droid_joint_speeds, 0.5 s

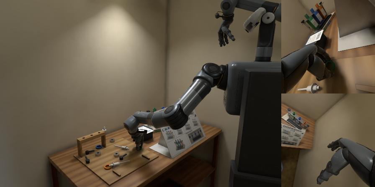R joints 143 30 -81 62 -69 104 -149, 387 117 691, -7 -39 -92, 89 39 -23, 96, tips 17 -13 122, 29 106 123, 6 107 125, -18 107 121. L joints -49 31 37 96 86 -51 -57, 140 621 27, -1 -1 -100, -100 -2 1, 34, tips 17 -22 123, 26 -73 124, 6 -74 124, -13 -41 58. Torso joints 791. Base. Camera -967 267 653, 93 29 -23, 29 -96 -1

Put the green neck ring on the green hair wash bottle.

[0.00, 0.00, 0.00, 0.01, 0.00, 0.00, 0.00, 0.00, 0.000, 0.000, 0.000, 0.000, 0.000, 0.000, 0.000, 0.000, 0.000, 0.000, 0.000, 0.000, -0.12, 0.01, 0.15, 0.27, -0.02, -0.12, 0.22, 0.80, 0.000, 0.000, 0.000, 0.000, 0.000, 0.000, 0.000, 0.000, 0.000, 0.000, -0.002, -0.002, 0.001, 0.000, 0.000, 0.000]
